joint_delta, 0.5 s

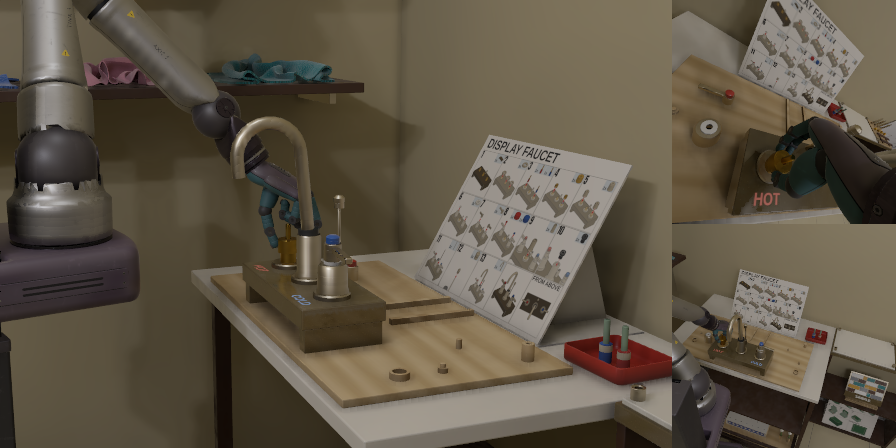R joints -71 31 -66 131 10 9 38, 444 21 121, 0 0 -100, 84 -54 0, 27, tips 13 24 124, 24 65 125, 6 67 125, -10 43 56, -22 42 51. Torso joints 712. Base. Camera -380 -1370 479, 54 82 -20, 84 -55 0

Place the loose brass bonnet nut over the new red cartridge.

R478531480489520530533485t502519495i499491498m500491497r500499500l500500500 B500500500
